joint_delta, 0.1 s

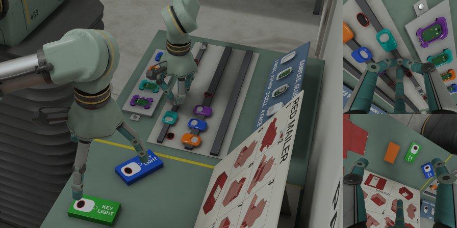R joints 114 63 -99 96 -123 126 78, 464 -411 220, 0 0 -100, 0 100 0, 142, tips 0 -82 147, 71 41 147, -71 41 147. L joints 97 17 -111 104 -112 83 -115, 454 37 27, 0 0 -100, -100 -7 0, 14, tips 0 15 147, 13 -8 147, -13 -8 146. Torso joints 293. Camera 821 -1009 946, -26 70 -66, 93 36 2

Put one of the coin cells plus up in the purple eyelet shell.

L490500495498491492504501t500500500i500500500m500500500
